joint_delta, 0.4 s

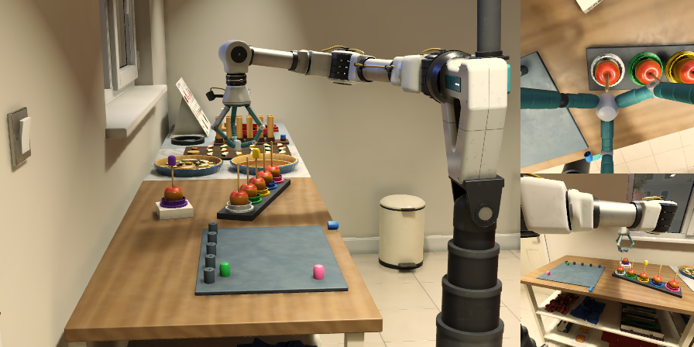R joints 92 63 -81 78 -92 98 -25, 573 -411 988, 0 0 -100, -77 -64 0, 19, tips 0 -16 166, 14 8 167, -13 8 167. Torso joints 338. Base. Camera 571 1597 1379, -3 -98 -22, -100 3 -1

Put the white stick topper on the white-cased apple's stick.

R464503493505493460502485t500508496i491494495m509495496 B500500500
